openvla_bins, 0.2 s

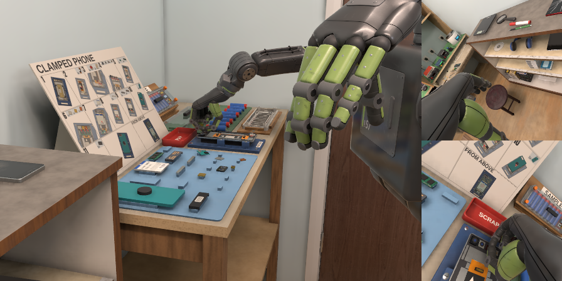R -16 -23 1314, -1 96 28, -94 -11 33, 0, tips 18 40 106, 19 52 108, 6 43 72, -10 40 64, -22 39 58. L 126 -18 442, -1 96 28, 81 -16 56, 96, tips 15 12 123, 21 -106 124, 4 -106 125, -13 -107 122, -28 -104 102. Base. Camera 388, 1 -96 -29

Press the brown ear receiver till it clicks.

129 133 130 128 128 128 0 127 127 129 127 129 129 128 128 127 128 128 127 128 128 127 128 128 128 128 128 128 255 128 128 128 128 128 128 128 128 128 128 128 128 128 128 128 128 128 128
